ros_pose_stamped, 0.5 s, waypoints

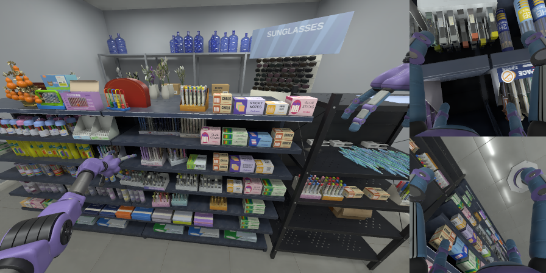R 432 -662 1404, 0 0 -100, 0 100 0, 195, tips 0 -110 179, 109 0 179, 0 109 179, -109 0 179. L 976 437 973, 83 -10 -55, -20 87 -46, 195, tips 0 110 179, 110 0 179, 0 -110 179, -110 1 179. Camera 111 -15 1562, 89 -15 -43, -16 -99 0
right_pose: {position: {x: 0.4323, y: -0.6619, z: 1.4042}, orientation: {x: 0.000, y: 1.000, z: 0.000, w: 0.000}}
right_gripper: {position: 0.1954}
right_thumb: {thumb_x: 0.0000, thumb_y: -0.1096, thumb_z: 0.1789}
right_index: {index_x: 0.1094, index_y: 0.0000, index_z: 0.1790}
right_middle: {middle_x: 0.0000, middle_y: 0.1094, middle_z: 0.1790}
right_ring: {ring_x: -0.1094, ring_y: 0.0000, ring_z: 0.1790}
left_pose: {position: {x: 0.9762, y: 0.4374, z: 0.9727}, orientation: {x: -0.202, y: 0.858, z: -0.161, w: 0.444}}
left_gripper: {position: 0.1954}
left_thumb: {thumb_x: 0.0000, thumb_y: 0.1099, thumb_z: 0.1789}
left_index: {index_x: 0.1096, index_y: 0.0000, index_z: 0.1789}
left_middle: {middle_x: -0.0001, middle_y: -0.1101, middle_z: 0.1788}
left_ring: {ring_x: -0.1098, ring_y: 0.0005, ring_z: 0.1787}

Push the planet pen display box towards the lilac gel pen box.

right_pose: {position: {x: 0.4324, y: -0.6621, z: 1.4040}, orientation: {x: 0.000, y: 1.000, z: 0.000, w: 0.000}}
left_pose: {position: {x: 0.9726, y: 0.4318, z: 0.9721}, orientation: {x: -0.185, y: 0.863, z: -0.163, w: 0.442}}
left_thumb: {thumb_x: 0.0000, thumb_y: 0.1105, thumb_z: 0.1781}
left_index: {index_x: 0.1096, index_y: 0.0000, index_z: 0.1782}
left_middle: {middle_x: -0.0001, middle_y: -0.1093, middle_z: 0.1783}
left_ring: {ring_x: -0.1093, ring_y: -0.0001, ring_z: 0.1784}
